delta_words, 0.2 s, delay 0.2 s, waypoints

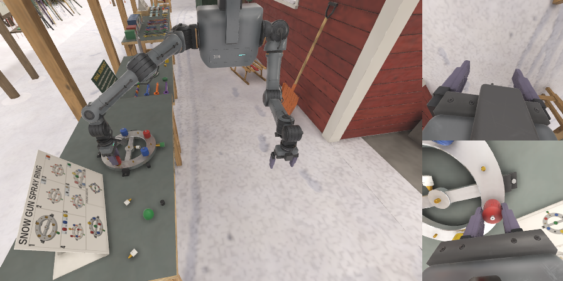R -518 763 680, -1 100 0, 13 0 -99, 38. L 332 785 643, 0 100 0, -100 0 -8, 94. Base. Camera 832, -2 69 73, 100 3 0

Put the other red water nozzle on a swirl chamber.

R right 0 cw 51 close 5 L up 1 B500500500
